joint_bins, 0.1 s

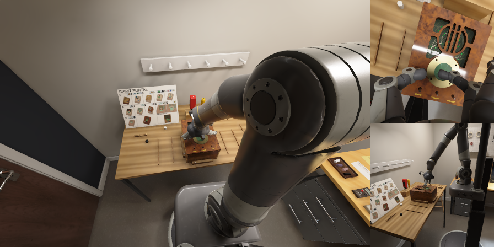R joints -21 2 -14 142 -6 21 76, 454 49 168, 30 3 -96, 28 -96 6, 24, tips 0 -25 158, 30 125 157, 0 23 160, -30 122 159. Torso joints 858. Base. Head -5 50. Camera 16 150 822, 63 -6 -77, -9 -100 0

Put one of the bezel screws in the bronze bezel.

131 128 127 128 132 129 119 38 128 130 128 128 128 128 128 126 128 128 128 128 128 128 128 128 128 128
